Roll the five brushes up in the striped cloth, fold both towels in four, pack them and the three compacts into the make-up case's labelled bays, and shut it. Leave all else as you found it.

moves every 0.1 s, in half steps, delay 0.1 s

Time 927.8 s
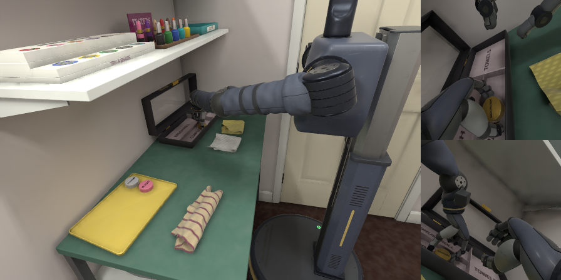C530 R509605537428565526439424522028t515525624i521568625m504568625r488568622l473571609e633585550 L481633529501600500510500401061t515492624i524416625m506415625r490459566l479461559e506567431

L487440473500502500500
L481442451500504500500i500499500
L471458429500506500500e443476421
L467478417500506500500e449484415
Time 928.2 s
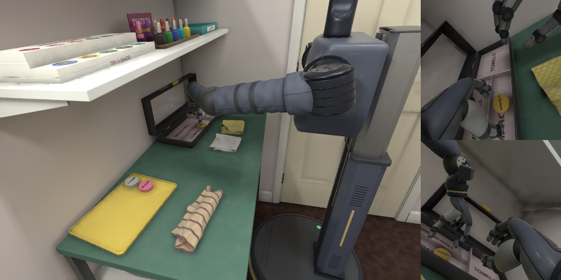C530 R509605537428565526439424522028t515525624i521568625m504568625r488568622l473571609e633585550 L478622522500600500509500400063t515492624i524415625m506414625r490459566l479461559e499563423

L466492412500506500500e457494413
L467498411500506497500e466500415
L467498411500506497500
L466498410
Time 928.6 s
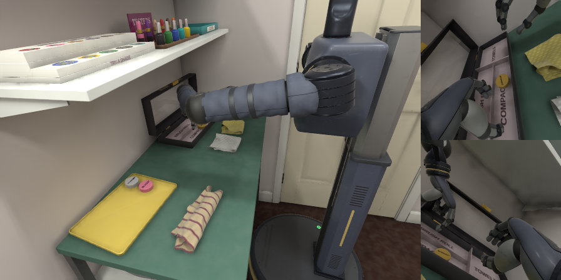C530 R509605537428565526439424522028t515525624i521568625m504568625r488568622l473571609e633585550 L470620503500600500504500400063t515492624i524414625m506414625r490459566l479461559e489560405

L466500410499504499500
L464500408499504499500
L464500408500504500500e493498422
L464500408500504500500e497496424
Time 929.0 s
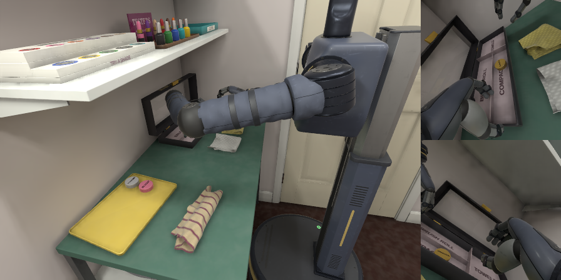C530 R509605537428565526439424522028t515525624i521568625m504568625r488568622l473571609e633585550 L462620481500600500501500400063t515492624i524414625m506414625r490459566l479461559e485561383

L464500408499504499500e501498428
L466500410499504499500e505504432
L466500410500506500500e507504436
L466500410500506500500e508500441
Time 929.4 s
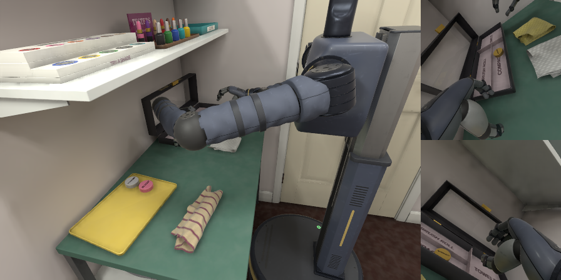C530 R509605537428565526439424522028t515525624i521568625m504568625r488568622l473571609e633585550 L455620464500600500498500400063t515492624i524414625m506414625r490459566l479461559e486561371

L463500410499508499500
L461500408499508499500
L463504407500510500500
L461506405500510500500
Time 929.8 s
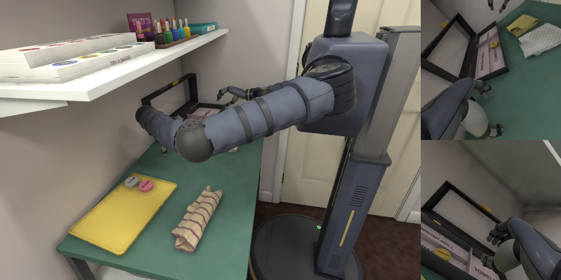C530 R509605537428565526439424522028t515525624i521568625m504568625r488568622l473571609e633585550 L447620445500600500493500400063t515492624i524414625m506414625r490459566l479461559e488562359

L461506408500510500500e510498467
L463506410499510499500e508496475
L464508414497508500500e507496479
L468512418500506500500
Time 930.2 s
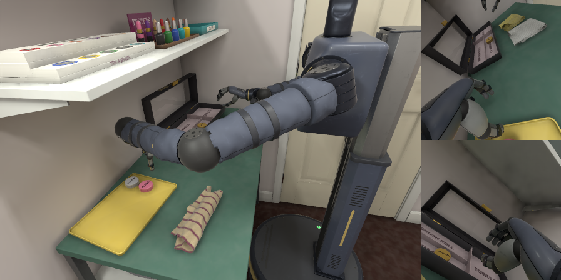C530 R509605537428565526439424522028t515525624i521568625m504568625r488568622l473571609e633585550 L439621425500600500485500401063t515492624i524414625m506414625r490459566l479461559e490562351

L473516428500504500500
L478522442
L486526460
L491526475
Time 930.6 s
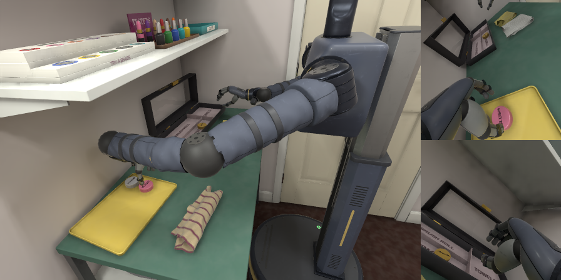C530 R509605536428565526439424522028t515525624i521568625m504568625r488568622l473571609e633585550 L434625411500600500483500401063t515492624i524414625m506414625r490459566l479461559e492563348

L496516487
hold
hold
L500504500
L500510500
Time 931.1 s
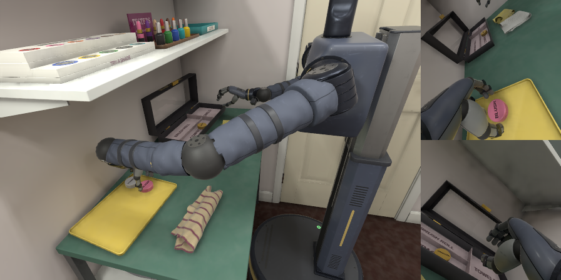C530 R509605537428565526439424522028t515525624i521568625m504568625r488568622l473571609e633585550 L433628408500600500483500401063t515492624i524414625m506414625r490459566l479461559e492565348

L500516500
L497518500
L497520500
L500518500
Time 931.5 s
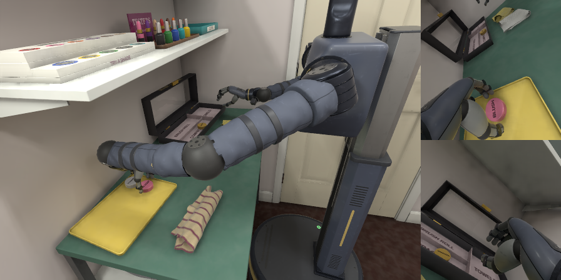C530 R509605537428565526439424522028t515525624i521568625m504568625r488568622l473571609e633585550 L432631408500600500483500401063t515492624i524414625m506414625r490459566l479461559e492566349

L501512501
L500508500
hold
hold
